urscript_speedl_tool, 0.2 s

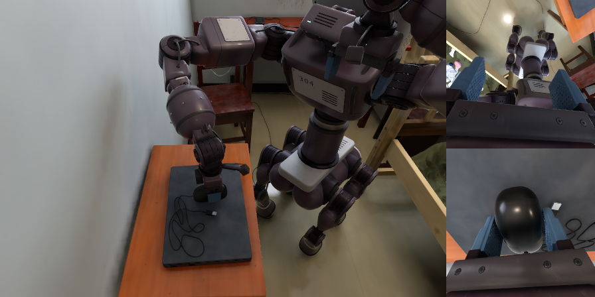R -42 707 531, 2 100 -1, 18 -1 -98, 58. L 268 300 503, 0 100 0, -69 0 72, 94. Camera 787, -1 70 71, 100 1 0

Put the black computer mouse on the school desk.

speedl(in_tool([0.068, -0.144, -0.005, 0.01, 0.00, -0.20]), a=5) # right
rq_move(109) # right
speedl(in_tool([0.000, 0.000, 0.000, 0.00, 0.00, 0.00]), a=5) # left
rq_move(0) # left
